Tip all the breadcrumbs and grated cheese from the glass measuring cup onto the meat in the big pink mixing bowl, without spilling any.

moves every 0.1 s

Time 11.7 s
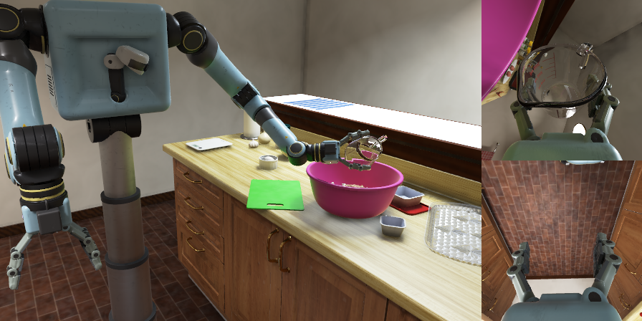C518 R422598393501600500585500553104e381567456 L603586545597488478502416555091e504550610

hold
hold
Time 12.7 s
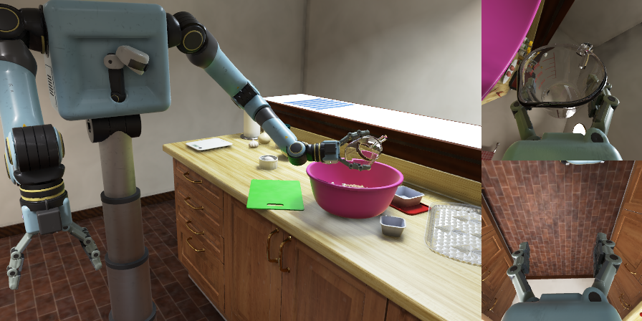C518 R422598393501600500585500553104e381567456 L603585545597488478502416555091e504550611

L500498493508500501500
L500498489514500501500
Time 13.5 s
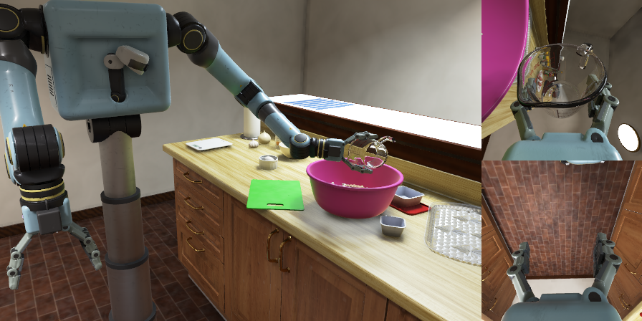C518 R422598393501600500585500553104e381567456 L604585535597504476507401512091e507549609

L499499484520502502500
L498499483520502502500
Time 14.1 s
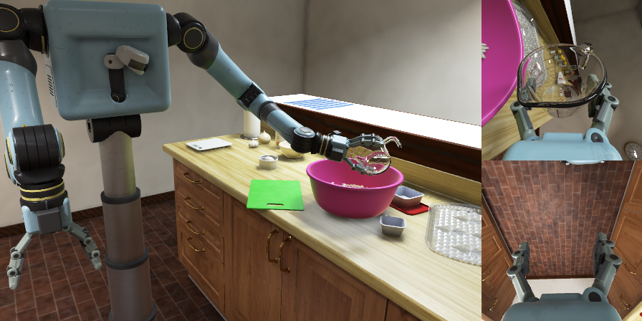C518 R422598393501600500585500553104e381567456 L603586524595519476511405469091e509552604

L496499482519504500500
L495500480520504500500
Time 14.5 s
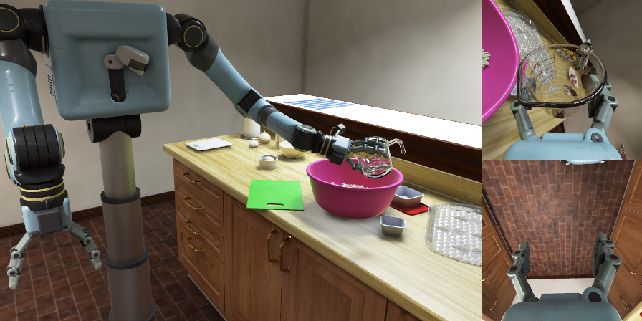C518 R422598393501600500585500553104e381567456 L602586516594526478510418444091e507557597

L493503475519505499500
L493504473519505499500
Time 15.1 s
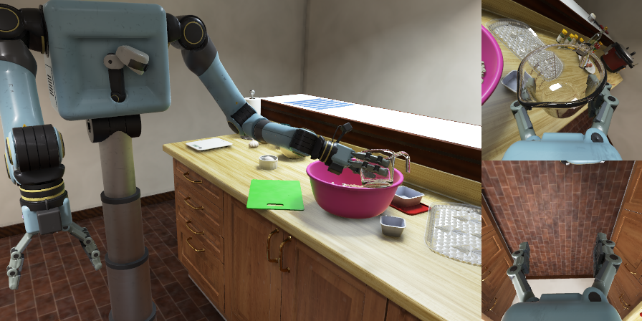C518 R422598393501600500585500553104e381567456 L597589499592534478499447415091e501569579

L492511472518507497500
L492516476518507497500
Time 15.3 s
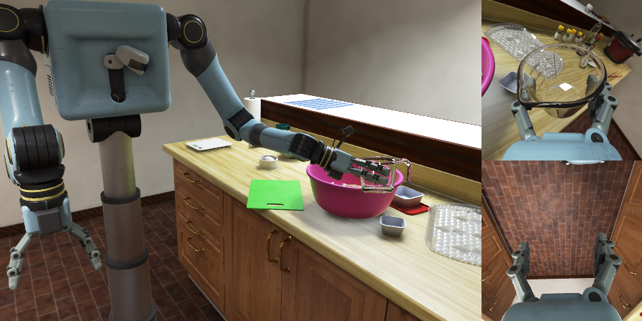C518 R422598393501600500585500553104e381567456 L596592493591535478494459409091e499571572

L493524481518507497500
L494536488518506496500
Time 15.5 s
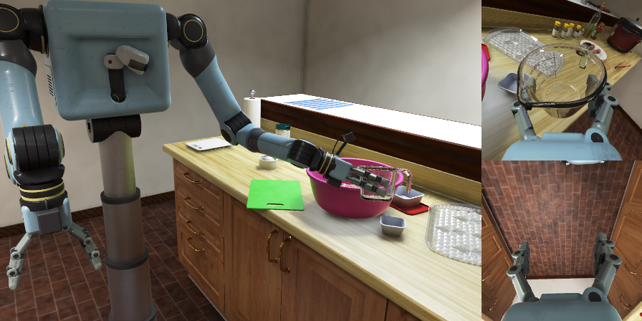C518 R422598393501600500585500553104e381567456 L595596488591535479489471405091e496573567

L496546494517506496500
L497553501516506496500
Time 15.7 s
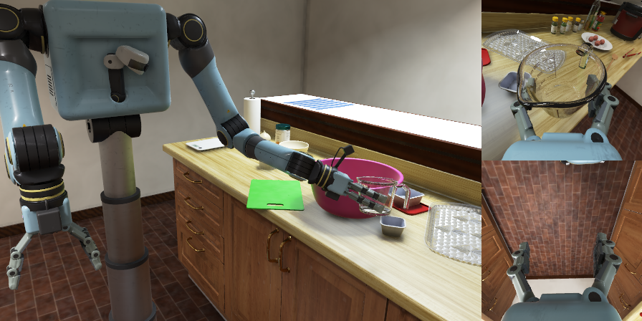C518 R422598393501600500585500553104e381567457 L594605486591535480484484403091e493575562

L498555505513505497500
L497553505509503498500
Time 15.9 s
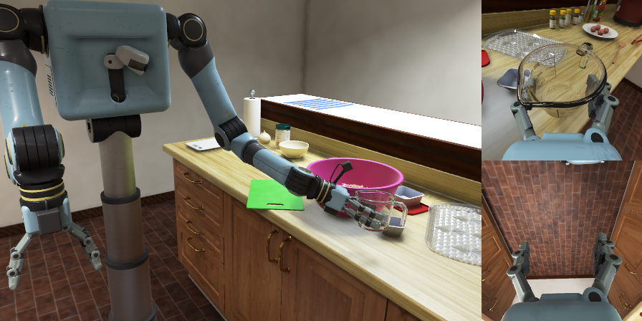C518 R422598393501600500585500553104e381567456 L594617486592534480480494402091e492575558

L498546504506502499500
L498536503
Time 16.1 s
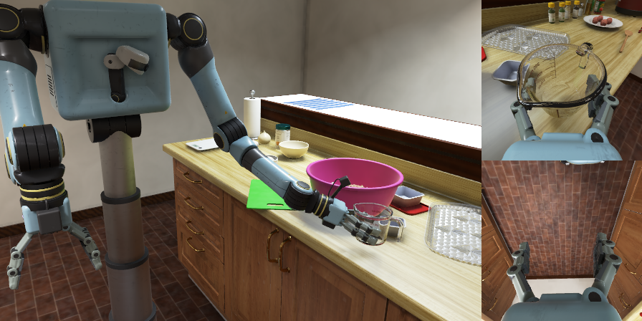C518 R422598393501600500585500553104e381567456 L594626487592534480479499402091e492575554

L498525503
L499515502
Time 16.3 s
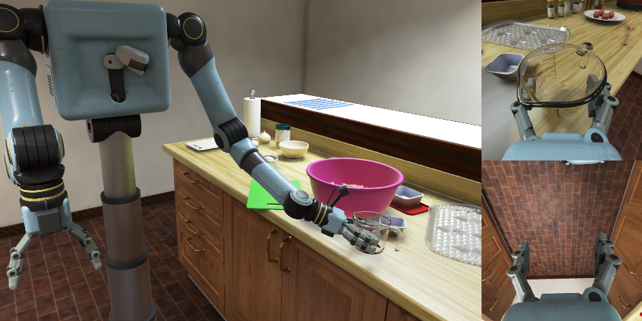C518 R422598393501600500585500553104e381567456 L594632487592534480479500402091e492575551

L499508502
L500503501
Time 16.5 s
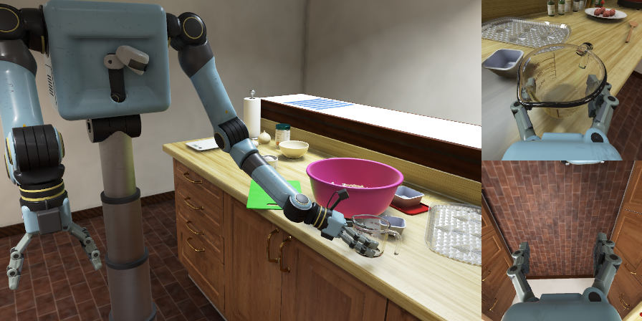C518 R422598393501600500585500553104e381567456 L594634487592534480479500402091e493574549

hold
hold
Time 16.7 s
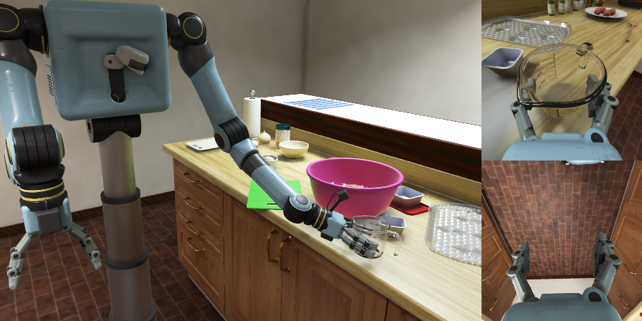C518 R422598393501600500585500553104e381567456 L594635487592534480479500402091e493574549

hold
hold
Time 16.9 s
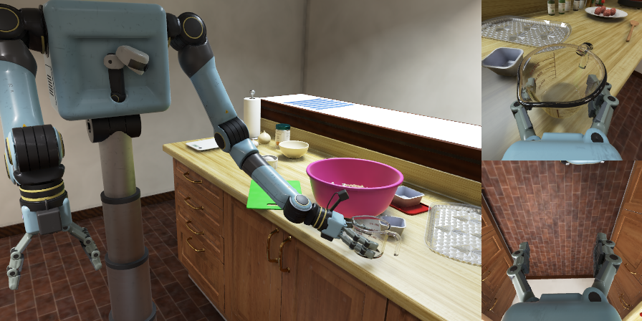C518 R422598393501600500585500553104e381567456 L594635487592534480479500402091e493574549

hold
L500499501
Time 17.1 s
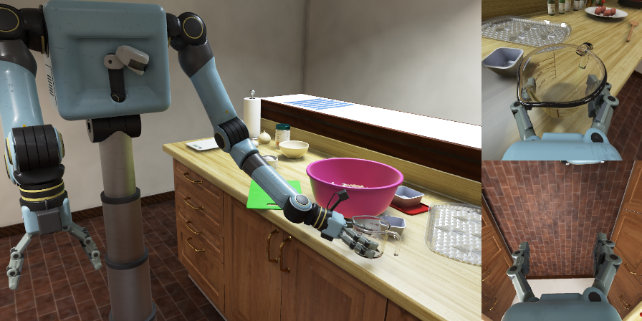C518 R422598393501600500585500553104e381567456 L594635487592534480479500402091e493574549

hold
hold
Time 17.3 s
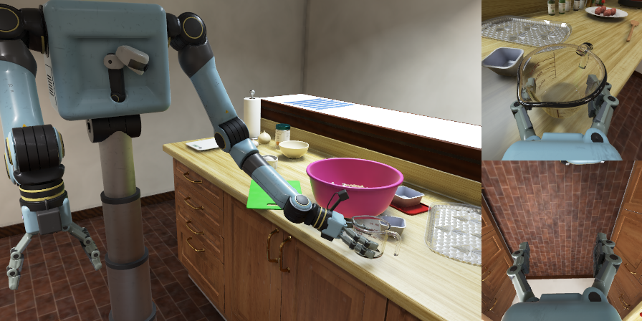C518 R422598393501600500585500553104e381567456 L594635487592534480479500402091e493574549

hold
L500499501500500500510
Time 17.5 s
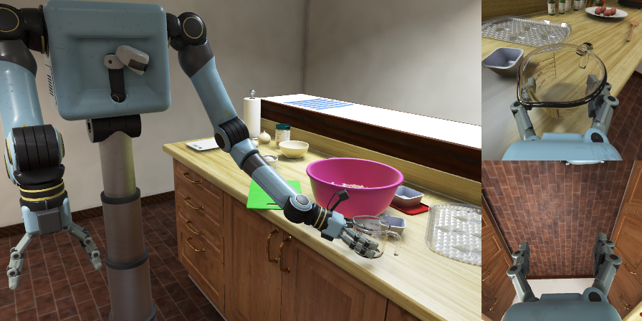C518 R422598393501600500585500553104e381567456 L594635487592534480479500402091e493574549

hold
hold
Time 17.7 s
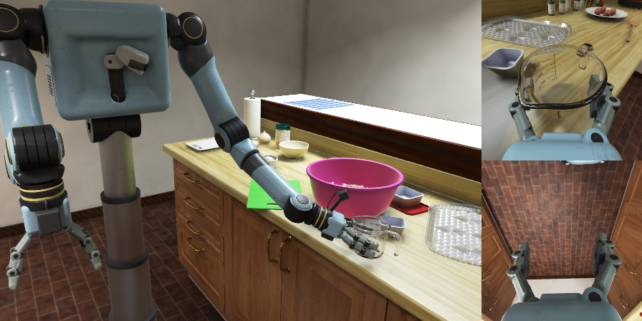C518 R422598393501600500585500553104e381567456 L594634487592534480479500402102e493574549

hold
L497500501
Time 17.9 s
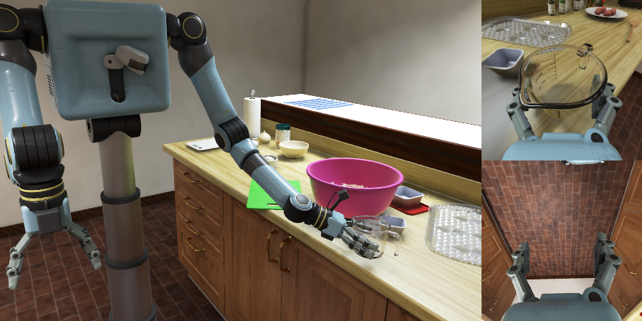C518 R422598393501600500585500553104e381567456 L594634487592534480479500402103e493574549

L492498502
L484496503
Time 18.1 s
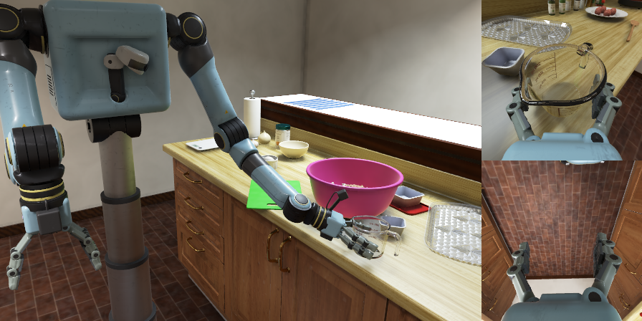C518 R422598393501600500585500553104e381567456 L593634488592535480479500402104e492575550

L475494505
L468491506
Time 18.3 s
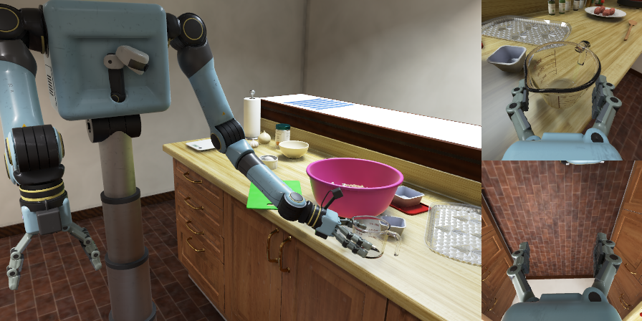C518 R422598393501600500585500553104e381567456 L588633489592535480479500402104e488577554

L462486507
L458480508500500499500
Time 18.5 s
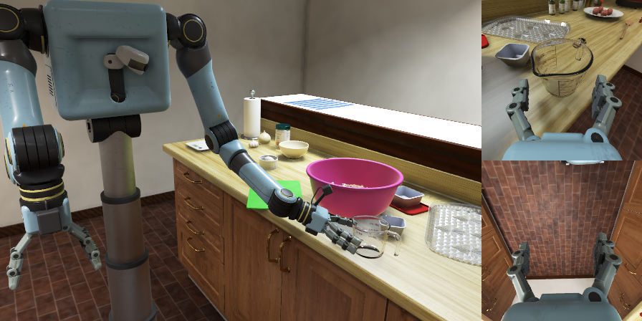C518 R422598393501600500585499553104e381567456 L581631490591535480479500402104e482579560

L457474509
L461473508
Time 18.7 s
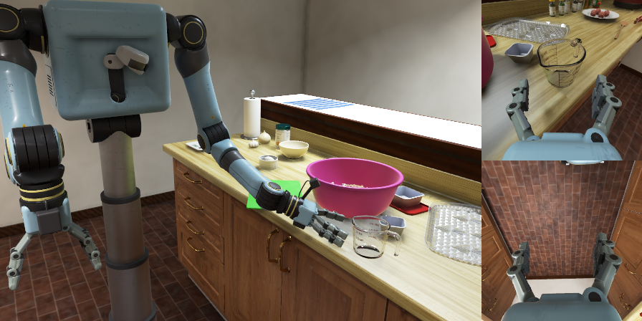C518 R422598393501600500585499553104e381567456 L572626492591535480479500402104e475580567

L470476506
L482485503
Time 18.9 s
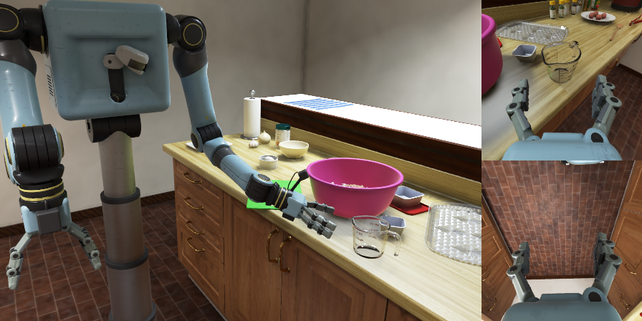C518 R422598393501600500585499553104e381567456 L565621494591535480479500402104e470581571

L493493501
hold
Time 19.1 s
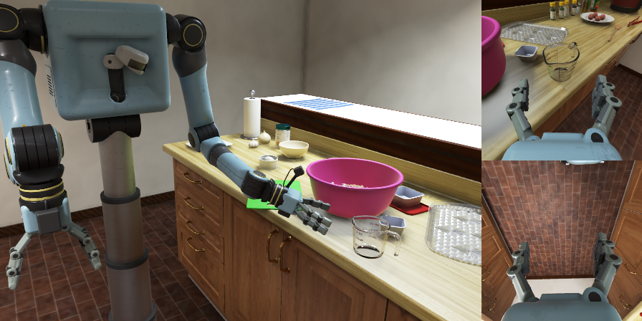C518 R422598393501600500585500553104e381567456 L563620494592535480479500402104e469581572

L500499500
hold
